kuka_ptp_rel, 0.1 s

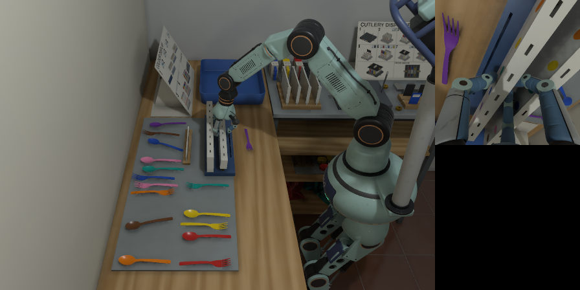R joints 26 36 96 11 37 -35, 502 -227 928, 13 1 -99, 99 2 13, 24, tips 0 -28 147, 13 9 143, -13 9 143. Torso joints 303. Base. Camera 530 1086 1973, -1 -76 -65, -100 0 2

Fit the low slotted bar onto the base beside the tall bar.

PTP_REL {A1 -0.09, A2 0.31, A3 -0.39, A4 -0.36, A5 0.37, A6 0.38}
GRIP(9.7)
